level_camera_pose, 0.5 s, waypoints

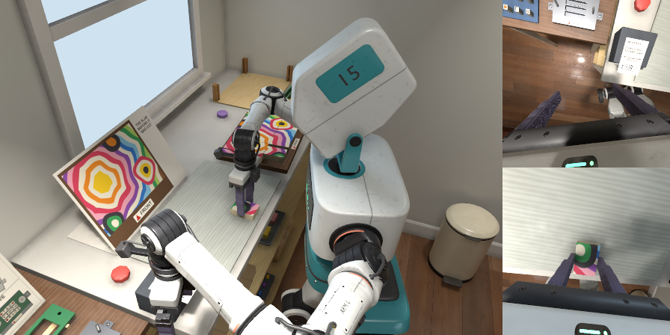R -14 905 975, 0 100 -1, 42 0 91, 55. L -142 752 467, 0 100 0, 7 0 100, 128. Base. Camera 1805, 0 61 79, 100 -1 0
R497726494500600499542500591055 L465688367500600500507500600128 B500500500

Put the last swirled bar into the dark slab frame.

R497716497500600499540500592045
